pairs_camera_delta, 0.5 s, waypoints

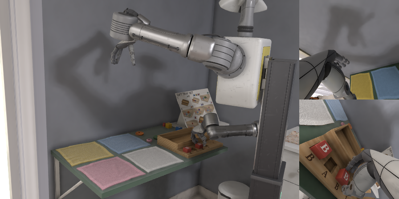R 306 264 1706, 26 81 52, -65 -25 71, 44, tips 14 22 134, 25 80 135, 6 83 135, -11 43 71. L -135 -203 1536, -4 98 21, 87 14 -47, 104, tips 9 10 133, 25 -112 135, 6 -113 135, -11 -113 131. Base. Camera 669, 4 -98 -22

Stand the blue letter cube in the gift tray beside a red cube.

R: position x=-6 y=-67 z=+29 rotation rx=-1.6 ry=-1.5 rz=+3.7 grip=-2 thumb thumb_x=+0 thumb_y=+0 thumb_z=+0 index index_x=+0 index_y=+0 index_z=+0 middle middle_x=+1 middle_y=-4 middle_z=+0 ring ring_x=+0 ring_y=+0 ring_z=+0 | L: position x=+0 y=+0 z=+0 | base forward=+0 left=+0 turn_left=+0.0
